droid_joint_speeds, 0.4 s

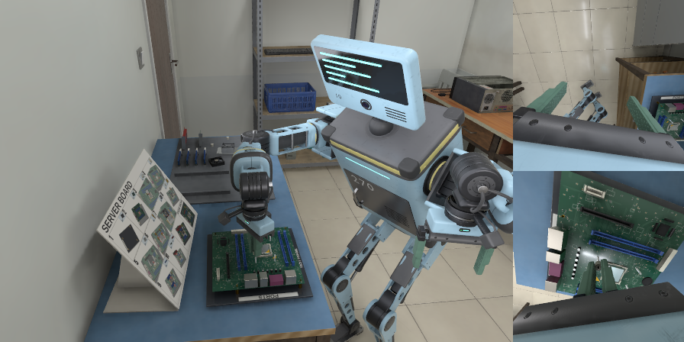R joints 125 9 -84 69 -90 97 59, 587 -22 83, -1 0 -100, 2 -100 0, 11. L joints 152 75 -87 118 113 -114 93, 380 379 225, -1 0 -100, 71 -71 -1, 110. Torso joints 326. Base. Camera 1019 610 751, -50 -72 -48, -82 57 -1

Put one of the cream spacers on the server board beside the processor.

[-0.02, -0.01, -0.01, 0.00, -0.02, -0.02, 0.01, 1.00, 0.00, 0.00, 0.00, 0.00, 0.00, 0.00, 0.00, 0.00, 0.000, 0.000, 0.000, 0.000]
